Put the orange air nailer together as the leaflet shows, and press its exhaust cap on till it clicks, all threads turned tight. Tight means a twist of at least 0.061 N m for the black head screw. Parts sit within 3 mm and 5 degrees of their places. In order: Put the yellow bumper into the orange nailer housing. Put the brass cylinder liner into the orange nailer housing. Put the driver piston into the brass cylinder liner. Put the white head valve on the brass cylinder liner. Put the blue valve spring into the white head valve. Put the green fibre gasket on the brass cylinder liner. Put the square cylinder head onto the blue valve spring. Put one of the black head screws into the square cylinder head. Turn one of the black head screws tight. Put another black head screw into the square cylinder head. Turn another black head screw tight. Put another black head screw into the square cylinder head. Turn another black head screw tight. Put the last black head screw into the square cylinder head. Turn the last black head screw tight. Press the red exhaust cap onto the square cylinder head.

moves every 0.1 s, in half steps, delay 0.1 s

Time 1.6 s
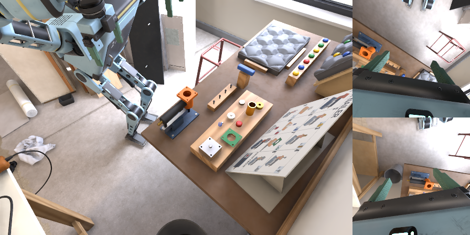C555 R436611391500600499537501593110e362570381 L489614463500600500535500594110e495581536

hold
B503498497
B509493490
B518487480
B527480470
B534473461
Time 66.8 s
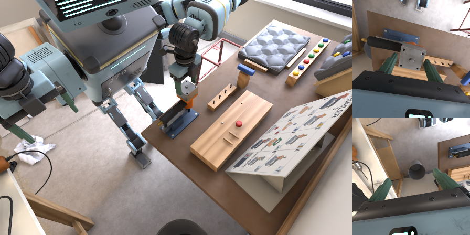C555 R412611323499600499570501572110e340570343 L497653391500600500569500572070e542597453

L555466517500500500460e509494544
L580482526e516506557
L591500529e520520561
L586530526e522534554
L573556521e520544541
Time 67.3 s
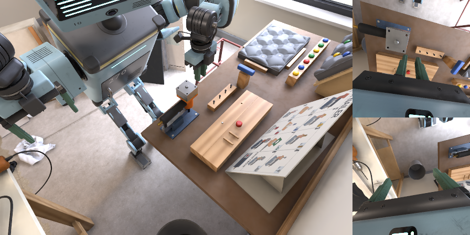C555 R412611323499600499570501572110e340570343 L513646396500600500569500573021e545598465

L555574517e518544533
L537584512e514542520
L521576507e510532513
L511562503
L504552501
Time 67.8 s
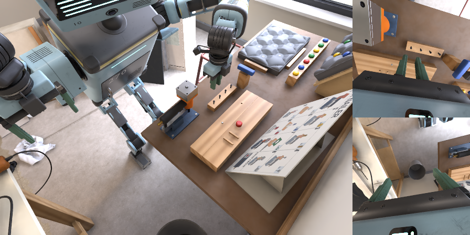C555 R412611323499600499570501572110e340570343 L526665400500600500569500573021e549609473

L501550501
L501550501
L500548500
L499540499
L499532499
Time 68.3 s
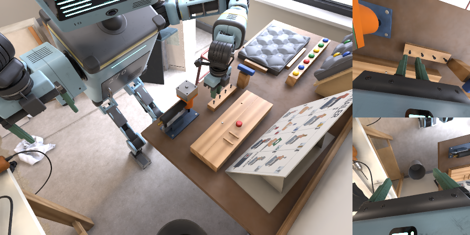C555 R412611323499600499570501572110e340570343 L527678400500600500569500573021e551615472

L500518500
hold
L500500500
hold
hold
L497510497
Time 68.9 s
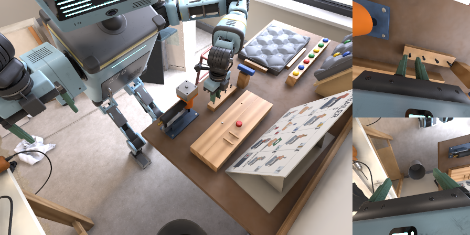C555 R412611323499600499570501572110e340570343 L527683400500600500569500573021e551618472

L493520496
L496524496
L499520499
L501512501
hold
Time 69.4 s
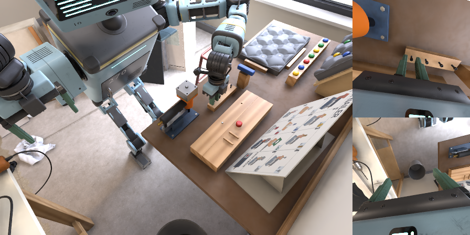C555 R412611323499600499570501572110e340570343 L526688399500600500569500573021e551620470

L500500500
hold
L500500500500500500479
hold
hold
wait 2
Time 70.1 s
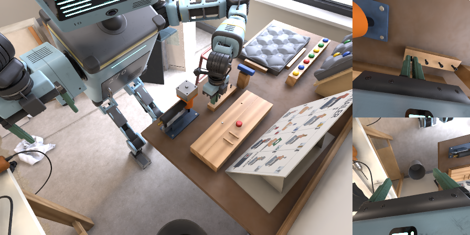C555 R412611323499600499570501572110e340570343 L526688400500600500569500573007e551620471

hold
L500482500e500484500
L500464500
L500454500
L500456500
L500454500
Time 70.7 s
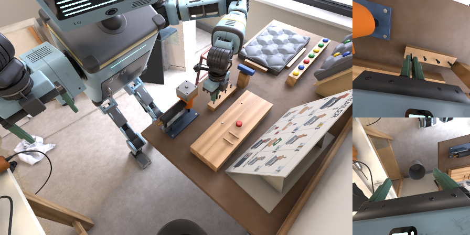C555 R412611323499600499570501572110e340570343 L526682400500600500569500573007e551616471

L500456500
L500456500
L499456499
L497454497e494476497
L492452494e493470496
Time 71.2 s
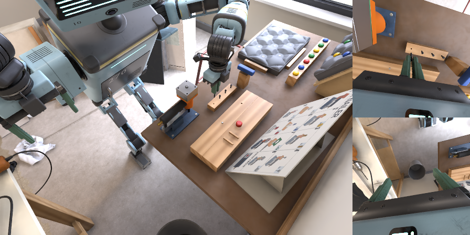C555 R412611323499600499570501572110e340570343 L526669400500600500569500573007e550612472

L479442487e490466484
L466430480e486460471
L459420475
L455418474
L448420469
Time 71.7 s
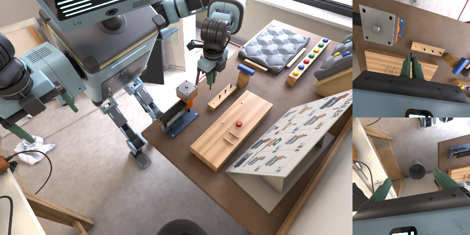C555 R412611323499600499570501572110e340570343 L519652396500600500569500573007e547602467

L440428466
L431448461e467458443
L427472459e466466441
L441500465e475484451
L462522478e488500467
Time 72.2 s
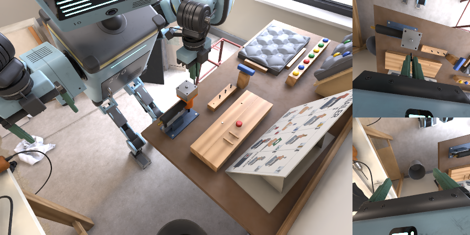C555 R412611323499600499570501572110e340570343 L502636386500600500569500573007e539591453

L482524490
L496518499
hold
hold
L500500500
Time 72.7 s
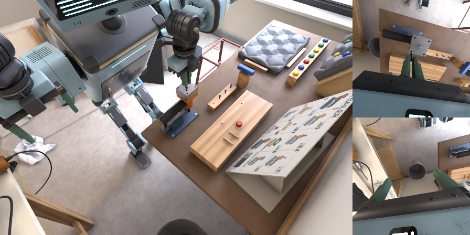C555 R412611323499600499570501572110e340570343 L497640383500600500569500573007e537591448

hold
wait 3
L500510500
L501520499
L503518500
L501512501
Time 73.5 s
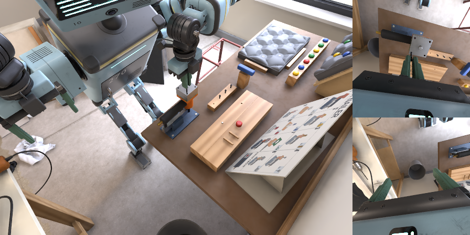C555 R412611323499600499570501572110e340570343 L497643383500600500569500573007e538592448

L500508500
L500508500
hold
hold
hold
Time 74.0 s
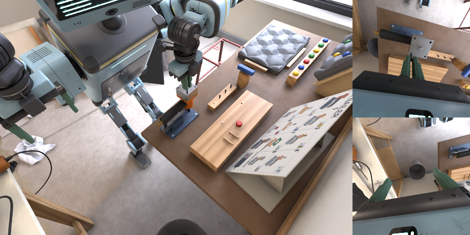C555 R412611323499600499570501572110e340570343 L497645383500600500569500573007e538594448

L500514500
L500528500
L500532500
L500530500
L500522500
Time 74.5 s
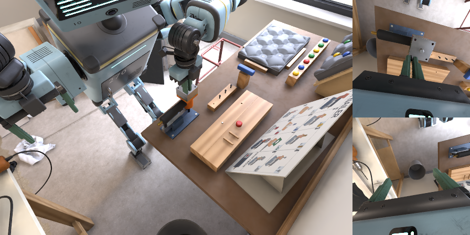C555 R412611323499600499570501572110e340570343 L497650383500600500569500573007e539596447

L500512500
L500508500
L501508501
hold
hold
L501504501501546501500e501506499
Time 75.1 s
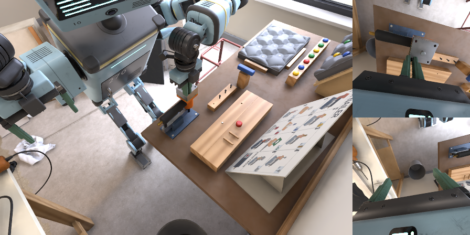C555 R412611323499600499570501572110e340570343 L497653383500600499569500573007e540598447

L501504501500592500500
L501504501500608500500
L501504501500610500500e506526492
L501504501500610500500
L501504501500610500500e504522493
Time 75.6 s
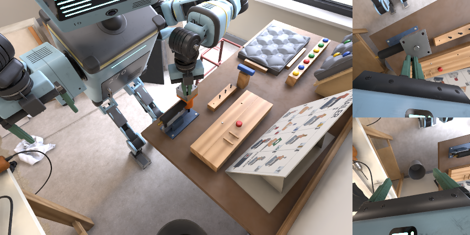C555 R412611323499600499570501572110e340570343 L497653383500600500600500508007e541602446

L501504501500610500500
L501504501500610500500e504524493
L501504501500610500500
L501504501500610500500e503520494
L501504501500610500500
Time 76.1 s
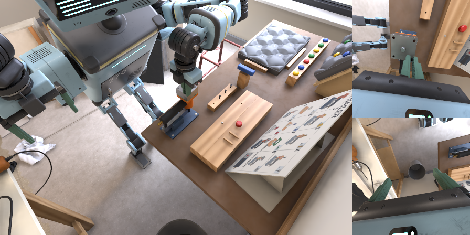C555 R412611323499600499570501572110e340570343 L497653383500600500559500419007e542608444

L501504501499610501500e503518497
L501502501499610501500
L501502501500610500500
L501502499499610499500e501514496
L501500499497610500500
